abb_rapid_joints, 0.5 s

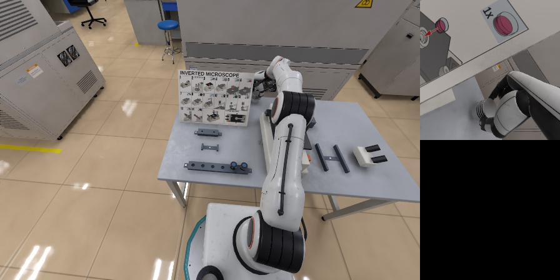R joints 9 57 50 11 45 -68, 909 -76 787, 11 -19 -98, 87 49 0, 28, tips 21 32 176, 21 100 178, 9 62 90, -14 59 81, -31 59 73. Torso joints 377. Base. Camera 17 162 1435, 59 5 -80, 9 -100 0
MoveAbsJ [8.9,56.9,49.6,10.7,45.5,-67.8], vmax, fine, tool0;
g_MoveTo 27.7;
Set_thumb [21.3,32.0,176.4];
Set_index [21.2,99.9,178.0];
Set_middle [9.4,62.1,90.5];
Set_ring [-13.9,58.7,80.7];
Set_little [-30.9,59.0,72.6];
Set_torso [376.8];
Set_base [0.0,0.0,0.0];

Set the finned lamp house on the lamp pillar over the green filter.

MoveAbsJ [12.4,44.9,53.0,10.2,59.5,-79.9], vmax, fine, tool0;
g_MoveTo 13.3;
Set_thumb [23.4,54.9,171.3];
Set_index [24.2,78.6,173.0];
Set_middle [9.4,63.9,88.8];
Set_ring [-14.1,59.7,79.8];
Set_little [-30.4,59.0,72.4];
Set_base [-0.1,0.0,0.0];
